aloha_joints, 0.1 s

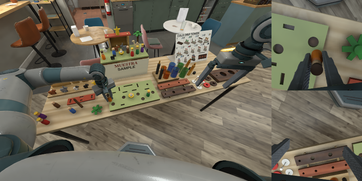R joints 91 65 -74 122 100 -104 59, 479 -352 280, 0 0 -100, 0 100 0, 128. L joints 70 52 -85 128 -107 89 -62, 462 241 67, 1 0 -100, -67 74 0, 27. Torso joints 662. Base. Camera 129 7 638, 60 7 -80, 11 -99 0
[1.223, 0.911, -1.481, 2.238, -1.864, 1.556, -1.084, 0.21, 1.596, 1.130, -1.287, 2.136, 1.747, -1.822, 1.030, 1.00, 0.662, 0.000, 0.000, 0.000]

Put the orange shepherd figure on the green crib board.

[1.202, 0.870, -1.490, 2.275, -1.886, 1.565, -1.012, 0.00, 1.596, 1.130, -1.287, 2.136, 1.747, -1.822, 1.030, 1.00, 0.662, 0.000, 0.000, 0.000]
